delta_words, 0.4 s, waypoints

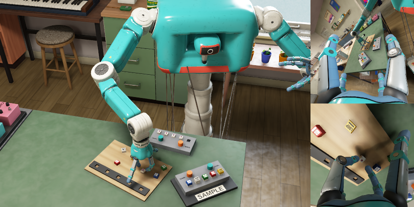R -72 1083 987, 1 100 0, 84 -1 -55, 24, tips 0 -19 123, 92 0 112, 0 19 124, -91 0 113. L 486 803 1179, -96 21 -16, -17 -3 98, 126, tips 0 73 123, 73 0 123, 0 -73 123, -73 0 123. Base. Camera 1125, -1 62 79, 100 2 0

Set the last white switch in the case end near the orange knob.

R down 16 tipaway 0 close 1t500500500i503500497m500500500r497500497 L right 0 B500500500
